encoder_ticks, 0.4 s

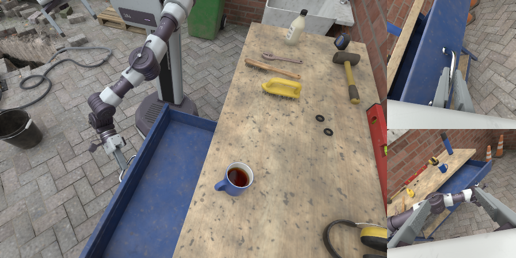R joints 106 47 -66 133 -54 -1 -41, 462 -11 1197, 41 79 -45, 82 -54 -19, 104. L joints 70 -1 -93 33 -51 -69 -90, 741 201 794, 57 67 -47, 0 -58 -82, 11. Torso joints 672. Camera 938 536 1537, -53 -16 -83, -32 95 2
3250,2586,1302,3557,1435,2039,1580,104,2842,2041,992,2424,1465,1261,1022,11,672

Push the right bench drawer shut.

3249,2587,1303,3557,1435,2040,1579,104,2857,2176,932,2504,1461,1300,1030,0,671
